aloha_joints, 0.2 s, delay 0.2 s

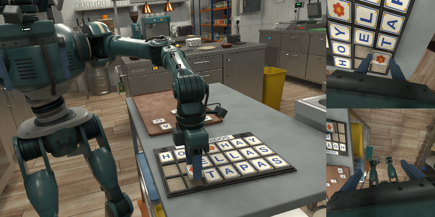R joints 99 21 -67 96 -78 115 -101, 412 -61 302, 0 0 -100, 0 -100 0, 110. L joints 85 22 -97 50 92 -81 94, 615 207 43, 0 0 -100, 92 -40 0, 51. Torso joints 410. Base. Camera 1008 -114 404, -79 50 -36, 56 82 -9
[1.492, 0.382, -1.695, 0.865, 1.614, -1.410, 1.641, 0.46, 1.730, 0.365, -1.169, 1.667, -1.361, 2.007, -1.763, 1.00, 0.410, 0.000, 0.000, 0.000]

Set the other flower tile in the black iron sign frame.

[1.480, 0.341, -1.691, 0.805, 1.610, -1.404, 1.622, 0.37, 1.729, 0.366, -1.168, 1.667, -1.361, 2.007, -1.763, 1.00, 0.410, 0.000, 0.000, 0.000]
